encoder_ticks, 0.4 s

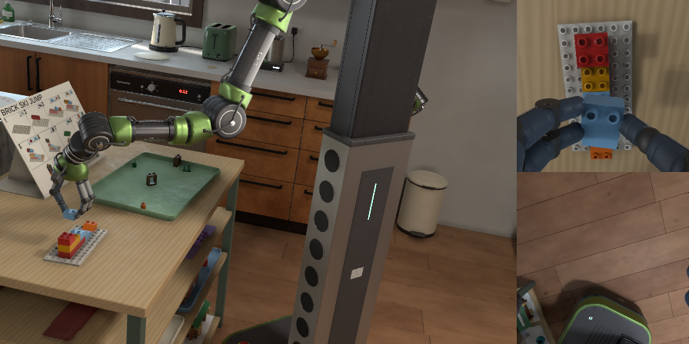R joints 67 4 89 40 -96 81, 307 -569 99, 4 -6 -100, -83 -56 0, 126, tips 0 -75 146, 12 74 147, -12 74 147. L joints 86 15 78 28 -66 129, 159 743 114, -3 0 -100, 75 66 -3, 25, tips 0 21 145, 12 -22 147, -12 -22 147. Torso joints 771. Base. Camera -1173 1130 814, 75 -54 -38, -54 -83 12
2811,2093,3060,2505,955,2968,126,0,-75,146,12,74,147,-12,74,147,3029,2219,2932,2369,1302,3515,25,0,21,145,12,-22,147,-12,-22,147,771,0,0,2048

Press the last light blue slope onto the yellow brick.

2811,2093,3060,2505,955,2968,126,0,-75,146,12,74,147,-12,74,147,3041,2236,2879,2325,1351,3590,11,0,-1,136,12,-1,139,-12,-2,139,771,0,0,2048
